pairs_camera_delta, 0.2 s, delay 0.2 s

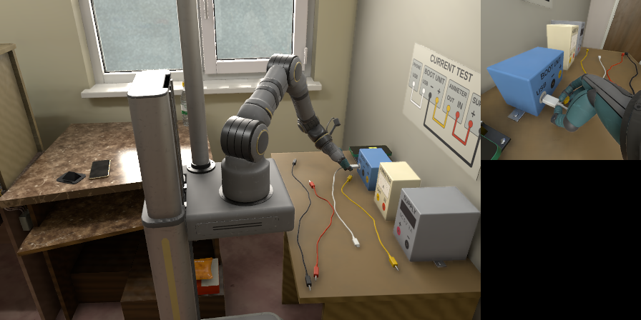R 383 28 1351, 69 63 36, 3 47 -88, 4, tips 12 26 91, 15 50 92, 5 37 53. Base. Camera 693, -3 -88 -47

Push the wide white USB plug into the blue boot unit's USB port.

position x=+14 y=+1 z=-1 rotation rx=+0.0 ry=+0.1 rz=+0.0 grip=-4 thumb thumb_x=+4 thumb_y=+19 thumb_z=-11 index index_x=+4 index_y=-18 index_z=-12 middle middle_x=+0 middle_y=+0 middle_z=+0 | base forward=+0 left=+0 turn_left=+0.0
